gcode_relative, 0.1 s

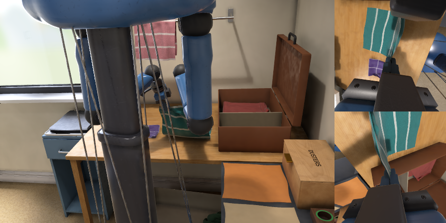R 395 -114 968, 35 -19 -92, 93 20 31, 6. L 363 33 968, 35 -12 -93, -93 -20 -32, 3. Base. Camera -895 -507 1516, 85 37 -38, 37 -93 -8

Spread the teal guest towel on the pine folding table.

T1 G91 G1 X-7.9 Y-0.8 Z-7.4 A-0.3 B1.3 C0.0 S6.0
T2 G91 G1 X-8.1 Y-1.8 Z-7.8 A-0.2 B1.2 C0.2 S0.0
